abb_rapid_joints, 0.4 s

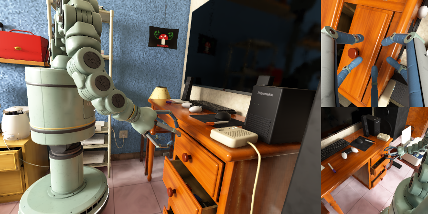R joints 54 26 0 20 78 21 -115, 555 -180 155, 68 55 -48, 70 -31 65, 63, tips 0 -46 192, 33 -11 192, 20 27 192, -20 27 192, -32 -11 192. Torso joints 47. Camera 509 -774 383, -1 98 -20, 100 3 8
MoveAbsJ [53.7,26.0,-0.3,20.4,77.6,21.4,-114.6], vmax, fine, tool0;
g_MoveTo 63.4;
Set_thumb [0.0,-45.8,191.9];
Set_index [32.5,-10.6,191.8];
Set_middle [19.9,27.4,191.8];
Set_ring [-19.9,27.4,191.8];
Set_little [-32.5,-10.6,191.8];
Set_torso [47.0];

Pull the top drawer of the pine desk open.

MoveAbsJ [52.1,29.2,0.4,17.4,77.5,20.1,-117.3], vmax, fine, tool0;
g_MoveTo 32.0;
Set_thumb [0.0,-25.9,187.9];
Set_index [11.8,-3.7,185.8];
Set_middle [7.5,9.5,185.8];
Set_ring [-7.5,9.5,185.8];
Set_little [-11.8,-3.7,185.8];
